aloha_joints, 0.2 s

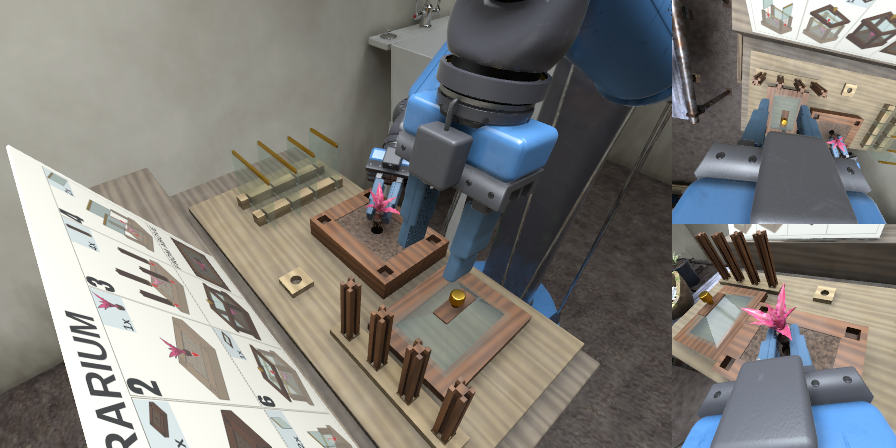R joints -7 -24 86 94 -19 -103, 410 -104 93, 80 42 -42, 46 -89 0, 19. L joints -11 25 93 -1 -110 8, 591 125 301, 15 0 -99, -4 -100 0, 42. Torso joints 831. Base. Camera 809 249 540, -48 -57 -67, -76 65 -2
[-0.185, 0.445, 1.622, -0.024, -1.919, 0.133, 0.44, -0.118, -0.415, 1.501, 1.640, -0.328, -1.803, 0.20, 0.831, 0.000, 0.000, 0.000]

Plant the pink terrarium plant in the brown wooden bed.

[-0.185, 0.444, 1.622, -0.024, -1.919, 0.133, 0.44, -0.115, -0.408, 1.478, 1.684, -0.332, -1.851, 0.00, 0.831, 0.000, 0.000, 0.000]
